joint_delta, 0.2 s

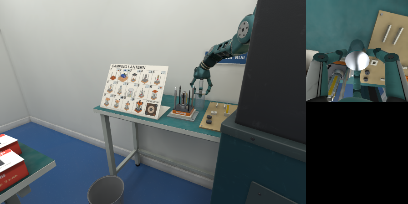R joints -50 40 39 31 -49 128, 405 447 93, 1 0 -100, -5 -100 0, 57, tips 0 -37 152, 32 18 152, -32 18 152. Torso joints 825. Base. Camera -408 41 370, 66 66 -35, 70 -72 -2

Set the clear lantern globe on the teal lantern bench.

R500498511496493506503t500498500i501501500m499501500 B500500500
